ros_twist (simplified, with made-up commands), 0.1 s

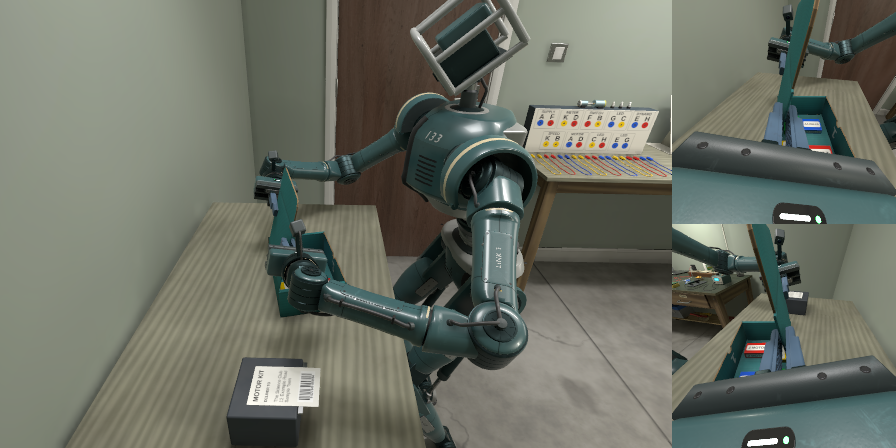R 481 24 173, -12 98 -16, 96 16 23, 7. L 457 184 174, 18 -97 -17, -96 -14 -24, 7. Base. Camera 431 915 635, -9 -87 -49, -100 9 2

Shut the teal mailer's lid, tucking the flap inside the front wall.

right_twist: {linear: {x: -0.062, y: -0.008, z: -0.025}, angular: {x: 0.09, y: -0.63, z: -0.03}}
right_gripper: {position: 0.000}
left_twist: {linear: {x: -0.056, y: -0.008, z: -0.025}, angular: {x: 0.10, y: -0.63, z: -0.02}}
left_gripper: {position: 0.000}
cmd_vel: {linear: {x: 0.000, y: 0.000}, angular: {z: 0.00}}
